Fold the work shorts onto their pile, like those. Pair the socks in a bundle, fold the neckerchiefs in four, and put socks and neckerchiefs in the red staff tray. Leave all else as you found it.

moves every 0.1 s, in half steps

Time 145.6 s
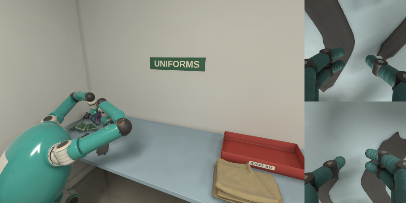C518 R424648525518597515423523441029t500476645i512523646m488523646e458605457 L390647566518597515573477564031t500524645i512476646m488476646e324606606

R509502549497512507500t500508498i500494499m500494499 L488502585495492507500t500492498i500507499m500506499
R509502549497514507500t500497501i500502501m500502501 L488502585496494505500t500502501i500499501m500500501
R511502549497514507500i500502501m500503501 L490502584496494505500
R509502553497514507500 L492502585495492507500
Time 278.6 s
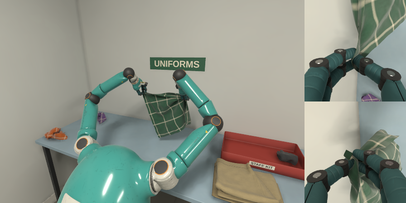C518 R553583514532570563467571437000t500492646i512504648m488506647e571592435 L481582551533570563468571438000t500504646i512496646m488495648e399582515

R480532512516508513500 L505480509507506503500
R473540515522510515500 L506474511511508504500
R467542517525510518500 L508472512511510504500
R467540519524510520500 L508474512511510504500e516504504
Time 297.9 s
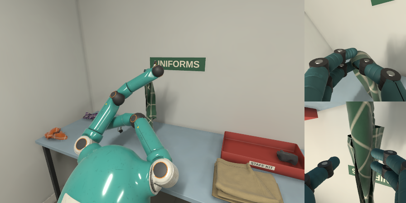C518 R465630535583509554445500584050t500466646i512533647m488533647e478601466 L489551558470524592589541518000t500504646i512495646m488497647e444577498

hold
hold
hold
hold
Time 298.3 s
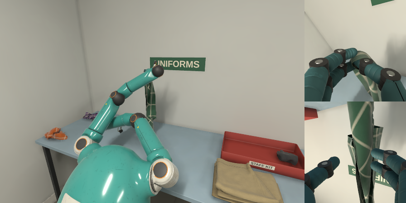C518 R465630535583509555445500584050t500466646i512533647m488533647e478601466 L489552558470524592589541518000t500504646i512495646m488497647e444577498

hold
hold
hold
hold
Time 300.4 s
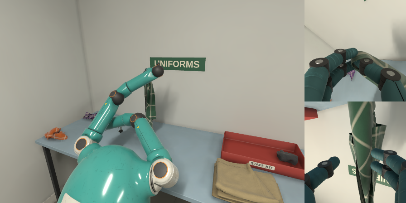C518 R465630535583509555445500584050t500466646i512533647m488533647e478601466 L489552558470524592573568506000t500504646i512496646m488496647e443576497

L500500500489506528500
L501500498491506529500
L501500498492508527500
L500500500492508527500
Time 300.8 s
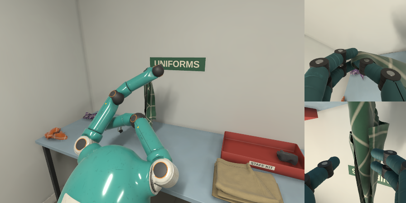C518 R465630535583509555445500584050t500466646i512533647m488533647e478601466 L489551558470525592558582497000t500504646i512496646m488496647e443575497

L499500502492508527500
L500502500492508527500
L500500500492506527500
L500500500492506527500
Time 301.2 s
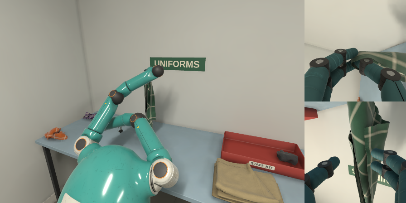C518 R465630535583509555445500584050t500466646i512533647m488533647e478601466 L489552558470524592542590490000t500504646i512496646m488496647e443574496

L500500500491508529500
L500500500491508529500
L500498500492508527500
L500500500492508527500
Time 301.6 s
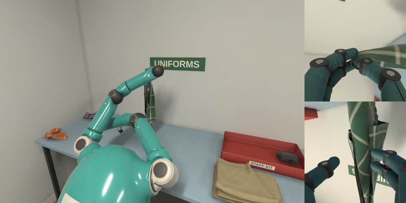C518 R465630535583509555445500584050t500466646i512533647m488533647e478601466 L489551558470524592519596481000t500504646i512496646m488495648e442574496

L498500499492506527500
L498500499492506527500
L500500500492508527500
L500500500492508527500
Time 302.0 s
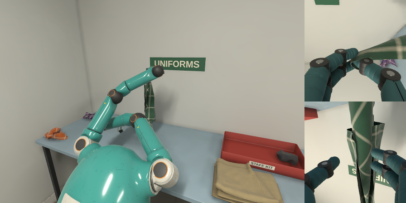C518 R465630535583509555445500584050t500466646i512533647m488533647e478601466 L489552558470524592498597474000t500504646i512496646m488495648e442573495

L500500500492506527500
L500500500491506529500
L500500500491508529500
L500500500492508527500
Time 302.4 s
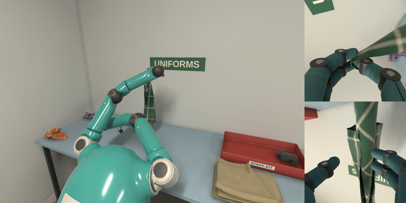C518 R465630535583509555445500584050t500466646i512533647m488533647e478601466 L489552558470524592476592468000t500504646i512496646m488495648e441573495

L500500500492508527500
L500500500492506527500
L500500500490506524500
L500500500492506520500
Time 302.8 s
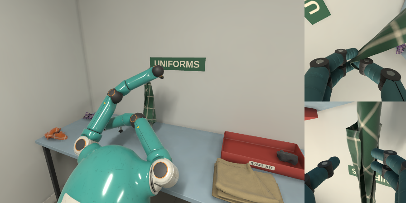C518 R465630535583509555445500584050t500466646i512533647m488533647e478601466 L489552558470525592458583464000t500504646i512496646m488495648e441572494

L500500500496504516500
L500500500497502512500
L500500500498502506500
hold
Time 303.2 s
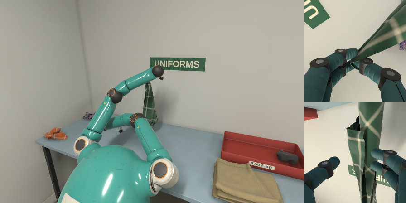C518 R465630535583509555445500584050t500466646i512533647m488533647e478601466 L489552558470524592452580463000t500504646i512497646m488495648e441572494

hold
hold
hold
hold
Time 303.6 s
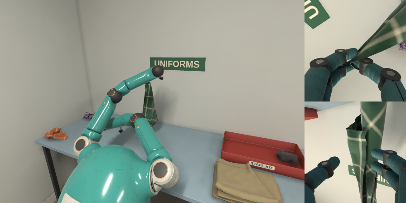C518 R465630535583509555445500584050t500466646i512533647m488533647e478601466 L489552558470525592452580463000t500504646i512497646m488495648e441572494

hold
hold
hold
hold
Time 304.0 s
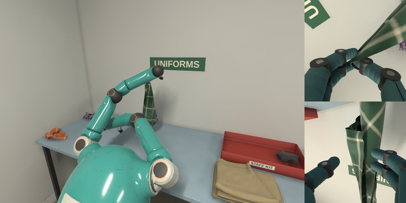C518 R465630535583509555445500584050t500466646i512533647m488533647e478601466 L489552558470525592452580463000t500504646i512497646m488495648e441572494

hold
hold
hold
hold
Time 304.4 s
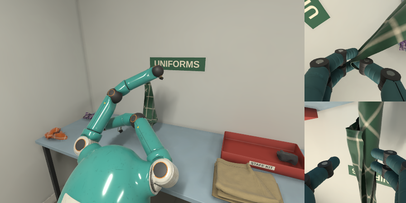C518 R465630535583509555445500584050t500466646i512533647m488533647e478601466 L489552558470525592452580463000t500504646i512497646m488495648e441572494

hold
hold
hold
hold
R503504508499504502500
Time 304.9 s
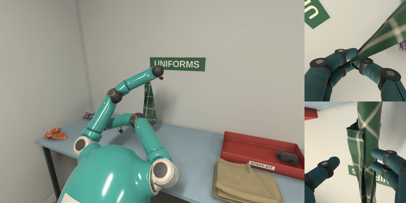C518 R465630535583509555445500584050t500466646i512533647m488533647e478601466 L489552558470525592452580463000t500504646i512497646m488495648e441572494

R508508514496508505500
R512512520494512509500
R516514526494516510500
R519516529493518512500
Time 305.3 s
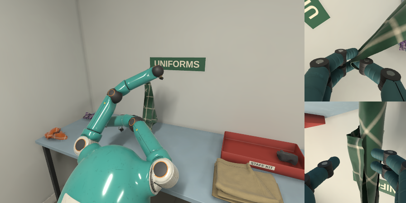C518 R468633540588517545455500589050t500466646i512533647m488533647e475607468 L489552558470525592452580463000t500504646i512497646m488495648e441572494

R521512528492518514500
R525506523496516511500
R527502519497512507500
R527500513
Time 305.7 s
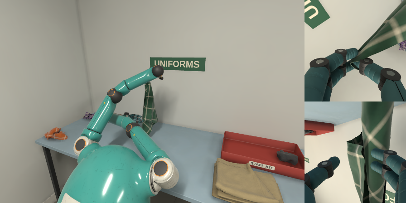C518 R474635544591525534465500594050t500466646i512533647m488533647e470617468 L489552558470525592452580463000t500504646i512497646m488495648e441572494

R525500508499500502500
R522500504
R514500501
R506500500 L500500500
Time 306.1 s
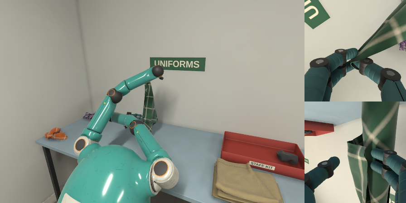C518 R478635545590526535464500593050t500466646i512533647m488533647e475614470 L489552558470525592452580463000t500504646i512497646m488495648e441572494

R503500499
hold
hold
hold
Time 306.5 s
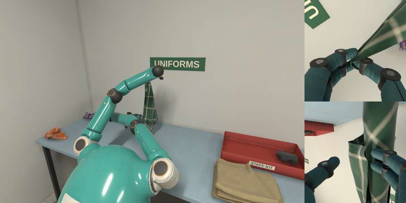C518 R478635545590526535464500593050t500466646i512533647m488533647e476613470 L489552558470525592452580463000t500504646i512497646m488495648e441572494

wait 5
R503500497
R509498495
R514498492
R515500489
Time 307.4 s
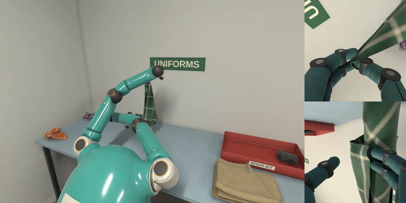C518 R480635544590526535464500593050t500466646i512533647m488533647e479611471 L489552558470525592452580463000t500504646i512497646m488495648e441572494

R518500488
R518498488
R516498487e520476499
R513500488
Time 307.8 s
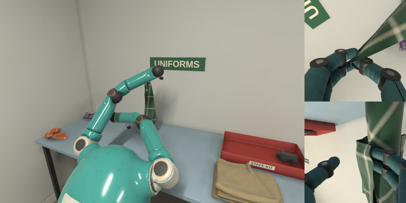C518 R483635541590526535464500593050t500466646i512533647m488533647e485606471 L489552558470525592452580463000t500504646i512497646m488495648e441572494

R512500492
R508500497
R503500499
hold
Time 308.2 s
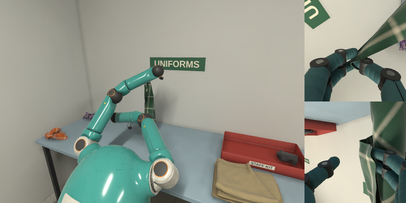C518 R485635540590526535464500593050t500466646i512533647m488533647e488604471 L489552558470525592452580463000t500504646i512497646m488495648e441572494

hold
hold
hold
hold
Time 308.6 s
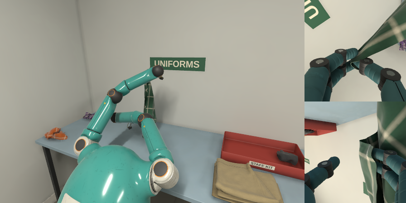C518 R485635540590526534464500593050t500466646i512533647m488533647e488604471 L489552558470525592452580463000t500504646i512497646m488495648e441572494

hold
hold
hold
hold
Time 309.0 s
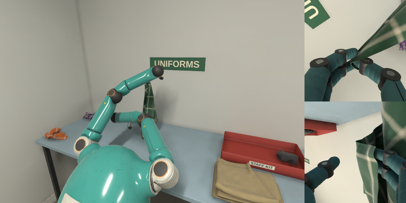C518 R485635540590526534464500593050t500466646i512533647m488533647e488604471 L489552558470525592452580463000t500504646i512497646m488495648e441572494

hold
R499502502t500504500i500496500m500496500
R499502504t500505500i500494500m500495500
R498502506t500505500m500494500
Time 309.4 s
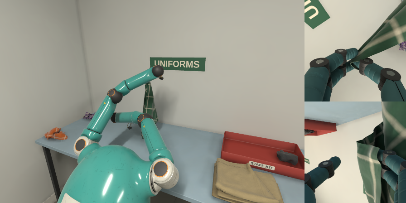C518 R485635540590526534464500593045t500469646i512531647m488531647e487605471 L489552558470525592452580463000t500504646i512497646m488495648e441572494

R498500506t500506500i500494500m500494500
R498500506t500506500i500494500m500494500
R500500506t500506500i500494500m500494500
R500502506t500506500i500494500m500494500
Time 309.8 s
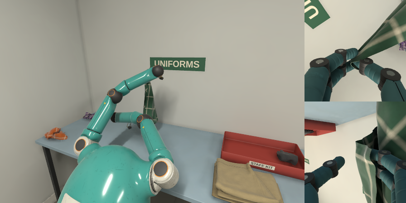C518 R485635541590526535464500593032t500475646i512524647m488524647e486606471 L489552558470525592452580463000t500504646i512497646m488495648e441572494

R498500506t500506500i500494500m500494500
R498500506t500506500i500494500m500494500
R498500506t500506500i500494500m500494500
R498500506t500506500i500494500m500494500
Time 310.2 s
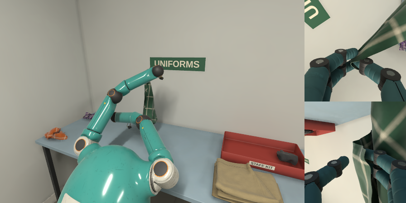C518 R484635543590526534464500593018t500482646i512517647m488517647e485607471 L489552558470525592452580463000t500504646i512497646m488495648e441572494

R498500506t500506500i500494500m500494500
R498500506t500506500i500494500m500494500
R498500506t500506500i500494500m500494500
R497500507t500506500i500494500m500494500
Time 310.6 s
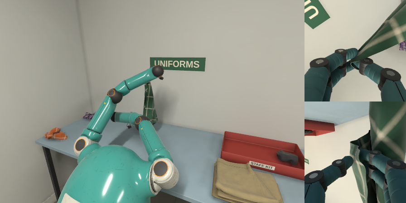C518 R484635544590526534464500593004t500489646i512511647m488511647e483608471 L489552558470525592452580463000t500504646i512497646m488495648e441572494

R497500507t500506500i500494500m500494500
R498500506t500506500i500493500m500494500
R498500506t500506499i500493499m500494499
R498500506t500504498i500496498m500496498
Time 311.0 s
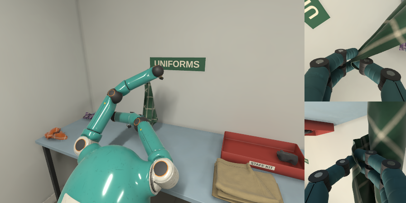C518 R483635545590526534464500593000t500493647i512506648m488506648e481610471 L489552558470525592452580463000t500504646i512497646m488495648e441572494

R498500506t500511495i500490496m500491496
R499500504499500502500t500517492i500486494m500487494
Rt500518491i500485493m500485494
hold
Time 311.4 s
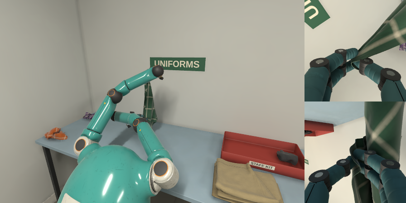C518 R483635546590526534464500593000t500494646i512505648m488505647e480611471 L489552558470525592452580463000t500504646i512497646m488495648e441572494

hold
Rm500487493
hold
hold
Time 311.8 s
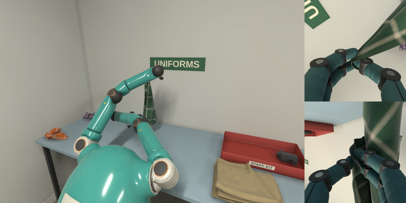C518 R483635546590527534464500593000t500494646i512505648m488504647e480611471 L489552558470525592452580463000t500504646i512497646m488495648e441572494

hold
hold
hold
R502498494497496497500 L498500499498502499500
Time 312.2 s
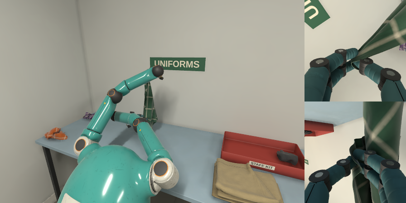C518 R483635546590526535464500593000t500495646i512505648m488504647e480611471 L489552558470525592452580463000t500504646i512497646m488495648e441572494

R503496486495490496500 L497502501497504497500
R507490477491482496500 L497502501496508494500
R511486472487476495500 L496504500497510492500
R514484469488474493500 L496506500495512491500
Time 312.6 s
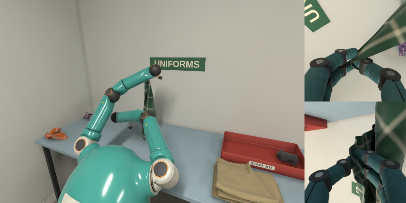C518 R484633542586526544453508588000t500495646i512505648m488504647e491601471 L489552558476528593453581464000t500504646i512497646m488495648e437571496

R516486470486474492500e558442484 L495506502495512491500
R518484471485476494500e555446481 L495506502495510491500
R520484471485476494500e557452480 L495508502495510491500
R522484472486476492500e556456477 L495508502494512493500
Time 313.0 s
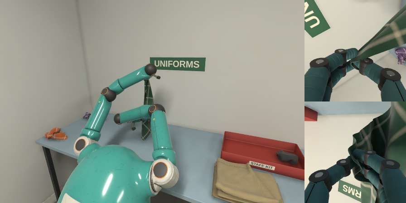C518 R489629535576527558436521574000t500495646i512505647m488504647e504589467 L488554559487533593456582465000t500504646i512496646m488495648e431571499

R523484475486474492500 L495508502495512491500
R525482475486474492500 L494508500495510491500
R528482479486476492500 L496508500495510491500
R531482480484478492500 L496508500494510493500
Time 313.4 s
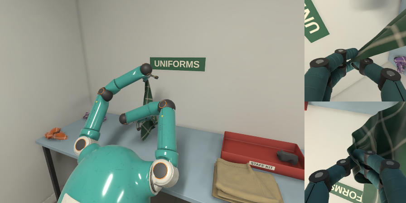C518 R494626530566530569425532558000t500495646i512504647m488504647e517581461 L487556559497537593458584465000t500504646i512496646m488495648e425572503

R533482481482480491500e566484474 L495508502492508493500
R535482482483480489500e569494478 L496510500490508492500
R539482483482482486500e566494474 L496510500490508492500
R541480482482482486500e567498473 L494510500492506493500
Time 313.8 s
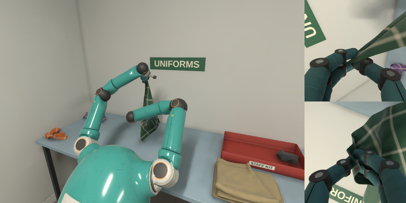C518 R502622526558534574421546541000t500495646i512504647m488504647e531578455 L486558559504543590461584462000t500504646i512496646m488495648e421573505

R544480481482482486500e571506472 L492510499491506494500
R547480480482482486500e574512469 L494512498490506494500
R547480480480482486500e573516468 L494514498490508494500
R547478480480482486500e569520467 L492514499490508492500
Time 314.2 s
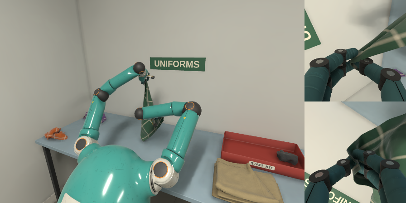C518 R511617521551539577422558522000t500495646i512504647m488504647e547580449 L485561558511549587463583458000t500504646i512496646m488495648e417574507

R546478482482482485500e566520464 L493512497490506492500
R548476482482482485500e558514456 L493514497490506494500
R546476482482482486500e554514455 L495514496490506494500
R544474481480482486500e551518458 L493516497490506492500
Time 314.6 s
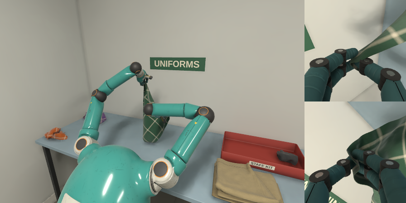C518 R521612517545544578427568503000t500495646i512503647m488504647e561584440 L484564558518554582465582454000t500504646i512496646m488495648e413576510

R543474483480482486500e546524464 L493516495492508493500
R543472485480482486500e541524467 L493516495491506494500
R541470488482482486500 L495516496490506494500
R540468490480482486500 L495518496489504496500
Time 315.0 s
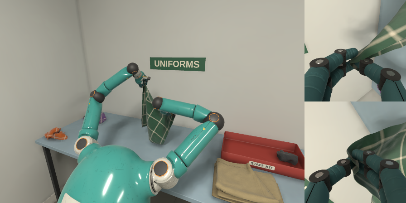C518 R530606514539551577435574483000t500495646i512503647m488504647e570588432 L482568557525558577467580450000t500504646i512496646m488495648e408578512

R538464491480484486500e517504472 L494520493490504498500
R539462494480484486500e515510484 L494522493490504498500
R540462496477484487500 L494522493489502496500
R541460499477484487500 L494524493488502497500
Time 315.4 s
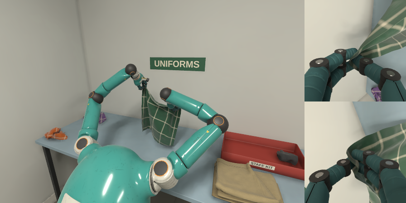C518 R539598513535560572446576463000t500495646i512502647m488504647e573589427 L481573555528564572468577445000t500504646i512496646m488495648e406580514

R539454500480482486500 L493526491490504498500
R538454502480482486500 L493526491491504496500
R537454504480484486500 L493526491489502496500
R533456504482486486500 L495526491490502498500
